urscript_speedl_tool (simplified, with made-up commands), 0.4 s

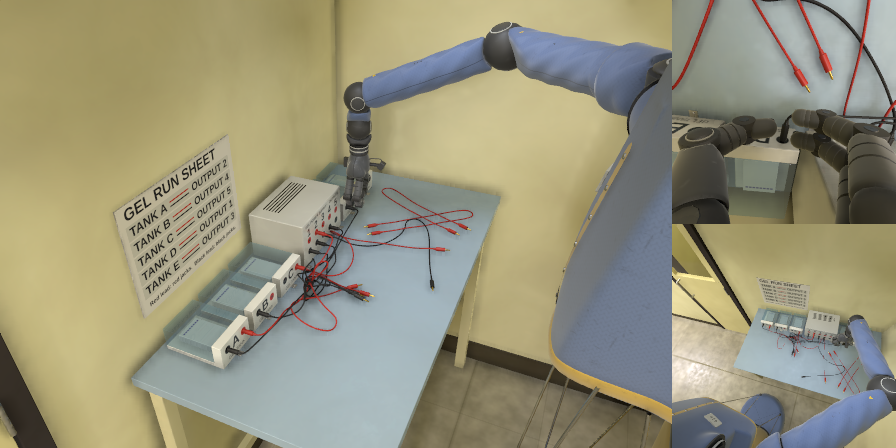R 56 941 1545, 0 100 0, -36 0 -93, 16, tips 0 -20 159, 15 18 160, -15 19 160. Base. Camera 1016, -1 55 83, 100 2 0

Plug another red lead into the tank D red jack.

speedl(in_tool([0.146, 0.020, -0.066, -0.10, 0.03, -1.12]), a=5)
rq_move(228)
set_thumb([0.000, 0.000, 0.000])
set_index([0.000, 0.000, 0.000])
set_middle([0.000, 0.000, 0.000])
set_base([0.000, 0.000, 0.004])
